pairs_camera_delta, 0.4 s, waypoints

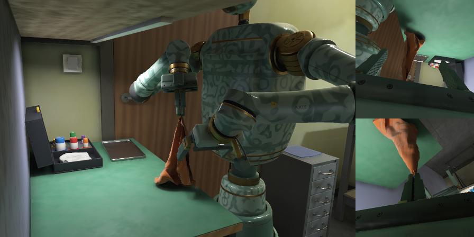R 9 -20 852, 3 96 -27, 99 -6 -12, 2. L 64 91 705, -27 52 81, -94 3 -33, 110. Base. Camera 404, 3 -98 -19

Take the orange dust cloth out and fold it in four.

R: position x=+0 y=+0 z=+0 rotation rx=-0.1 ry=+0.1 rz=+0.0 grip=+1 | L: position x=+0 y=+0 z=+0 grip=-1 | base forward=+0 left=+0 turn_left=+0.0
